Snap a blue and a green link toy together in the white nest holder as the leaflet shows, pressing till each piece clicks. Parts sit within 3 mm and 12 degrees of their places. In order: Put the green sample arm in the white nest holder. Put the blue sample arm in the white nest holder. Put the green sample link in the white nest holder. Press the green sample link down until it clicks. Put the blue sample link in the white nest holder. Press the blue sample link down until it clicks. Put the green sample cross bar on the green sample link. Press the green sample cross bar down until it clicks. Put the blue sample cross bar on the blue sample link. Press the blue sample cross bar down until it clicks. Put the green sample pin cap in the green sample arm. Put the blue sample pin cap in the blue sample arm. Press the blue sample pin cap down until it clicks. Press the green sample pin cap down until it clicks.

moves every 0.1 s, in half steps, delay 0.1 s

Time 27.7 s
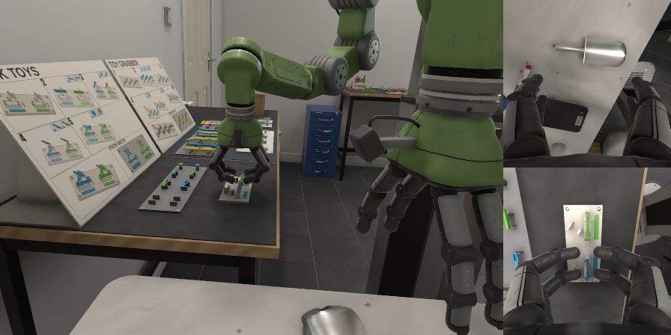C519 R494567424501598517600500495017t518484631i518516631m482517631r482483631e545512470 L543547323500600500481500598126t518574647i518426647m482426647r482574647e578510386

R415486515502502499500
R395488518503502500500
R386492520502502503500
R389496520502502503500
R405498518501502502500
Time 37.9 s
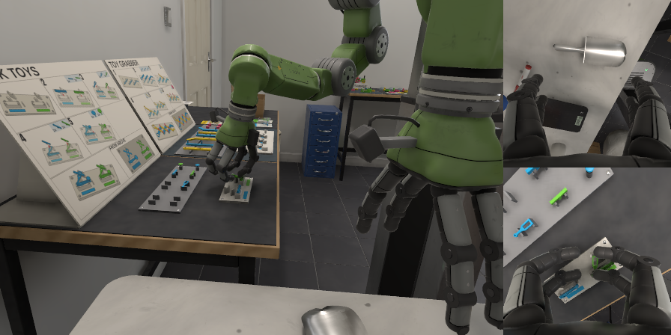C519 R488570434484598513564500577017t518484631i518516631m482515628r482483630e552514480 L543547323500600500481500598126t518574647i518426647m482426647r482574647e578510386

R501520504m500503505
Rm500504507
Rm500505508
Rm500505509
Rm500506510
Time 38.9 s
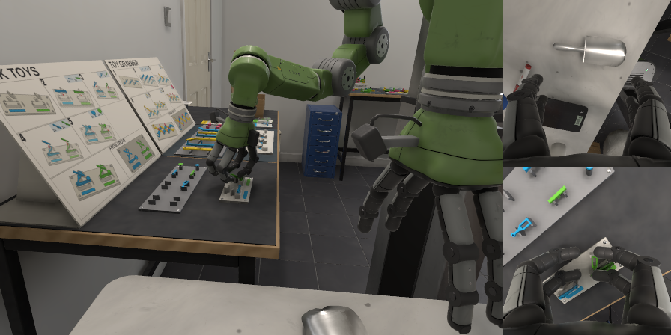C519 R488570434485598512564500577017t518484631i518516631m482514628r482483630e552514480 L543547323500600500481500598126t518574647i518426647m482426647r482574647e578510386

R502506503m500510511
R502500503m500511510
R502494503m500511509
R502490503m500511507
R501488504
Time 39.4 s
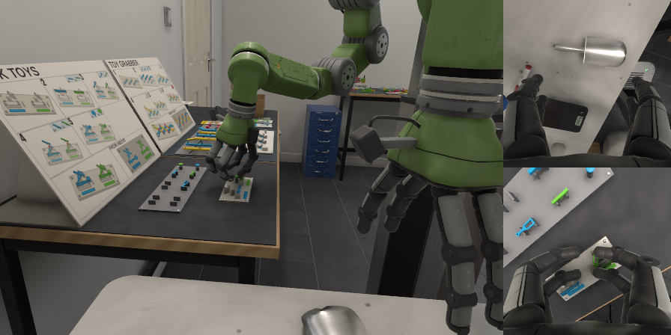C519 R488568433485598512564500577017t518484631i518516631m482516634r482483630e552513480 L543547323500600500480500598126t518574647i518426647m482426647r482574647e578510386

R490488503501512502500m500505501
R473484498501532502500m500495494
R455486494501552502500m500492493
R441490493500566500500m500494494
R434492490500572500500m500497497
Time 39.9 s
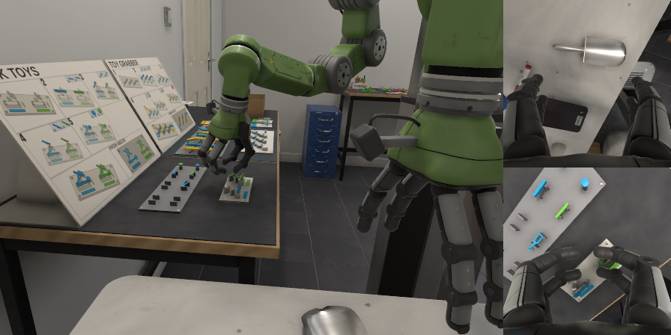C519 R483565433487598516578500563017t518484631i518516631m482520634r482483630e547512475 L543547323500600500481500598126t518574647i518426647m482426647r482574647e578510386

R434494490500574500500
R441496490500568503500
R451498492500558503500
R465502494498542501500
R478502497498528501500
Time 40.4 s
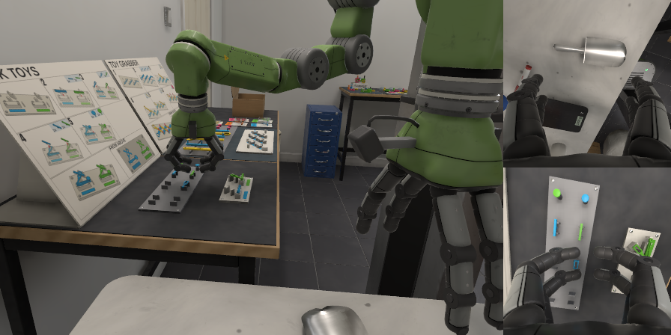C519 R468564431499598521600499507017t518484631i518516631m482517631r482483630e529508464 L542547323500600500481500598126t518574647i518426647m482426647r482574647e578510386

R489502499498516501500
hold
hold
hold
hold
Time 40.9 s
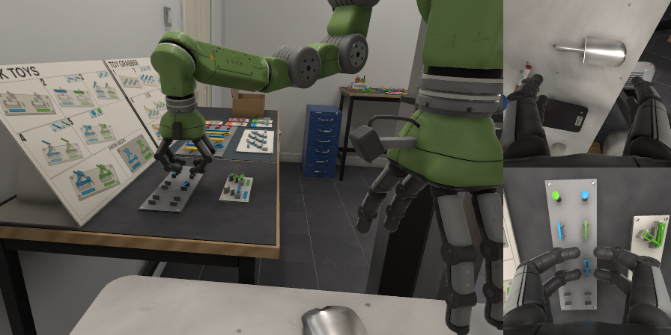C519 R464565430502598521600499493017t518484631i518516631m482517631r482483630e525508462 L543547323500600500481500598126t518574647i518426647m482426647r482574647e578510386

hold
hold
R501512504
R501524504
R501526502
R501520502
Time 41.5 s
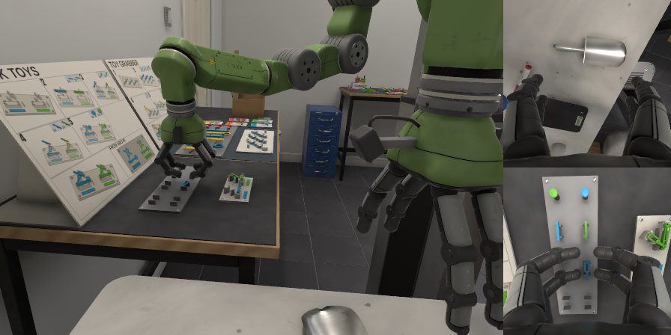C519 R464568430502598521600499493017t518484631i518516631m482517631r482483630e525509463 L543547323500600500481500598126t518574647i518426647m482426647r482574647e578510386

R501514502
R502508503
R501502502
hold
hold
hold
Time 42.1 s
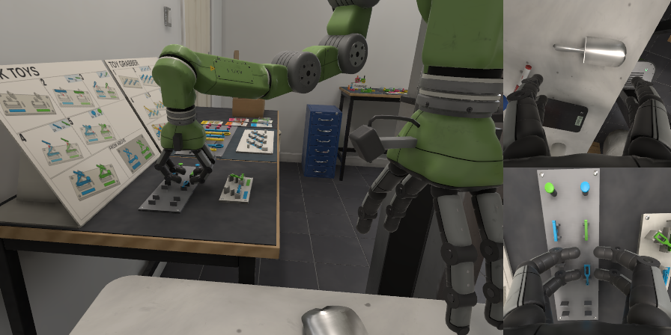C519 R464571430502598521600500493017t518484631i518516631m482517631r482483630e525511463 L543547323500600500481500598126t518574647i518426647m482426647r482574647e578510386

Rt500504500i500495500m500495500r500505500
hold
Rt500504500i500495500m500495500
Rt500503500i500495500m500495500r500505500
Rt500503500i500495500m500495500r500505500
Rt500504500i500495500m500495500r500505500
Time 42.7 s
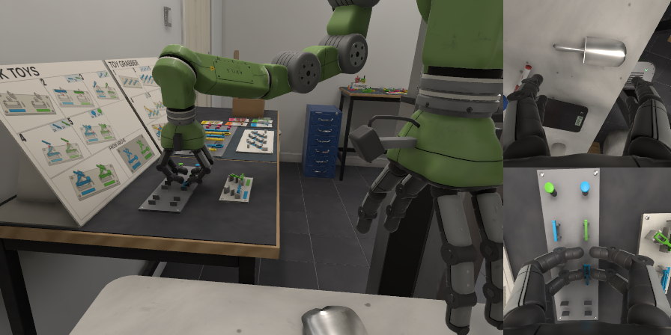C519 R464571430502598521600500493005t518489631i518510631m482510631r482489630e525511463 L543547323500600500481500598126t518574647i518426647m482426647r482574647e578510386

Rt500504500i500495500m500499500r500501500
Rt500504500r500500499
Rt500500499i500499499m500498499r500502499
Rt500501498i500497497m500495497r500505497
Rr500505498
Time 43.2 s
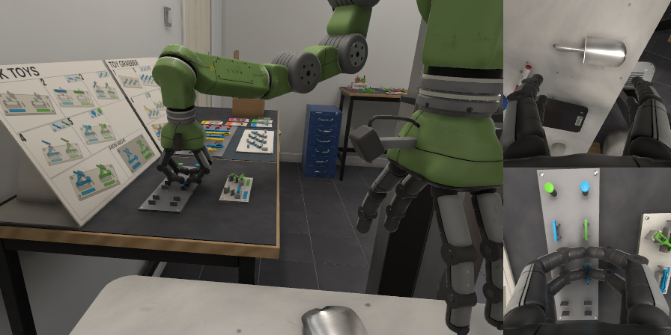C519 R464571430502598521600500493000t518492631i518506631m482509631r482490631e525511463 L543547323500600500480500598126t518574647i518426647m482426647r482574647e578510386

Rt500502498i500495497m500493496r500506497
Rt500501500i500497499m500495498r500505498
Rt500501500
R501494502
R501490502t500501499m500495497
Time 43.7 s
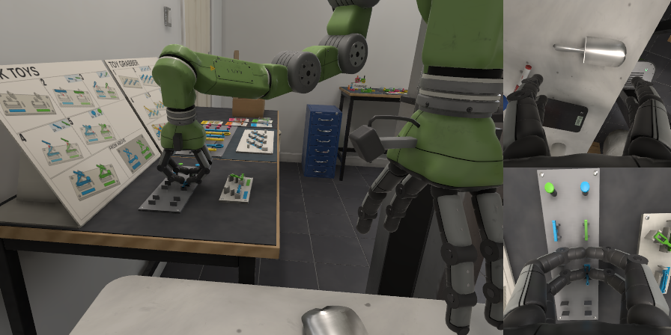C519 R464571430502598521600500493000t518492630i518505630m482509632r482490631e525511463 L543547323500600500481500598126t518574647i518426647m482426647r482574647e578510386

R501482502
R504476502500498500500
R516474498500482500500
R529480492500462500500
R547486486500442500500
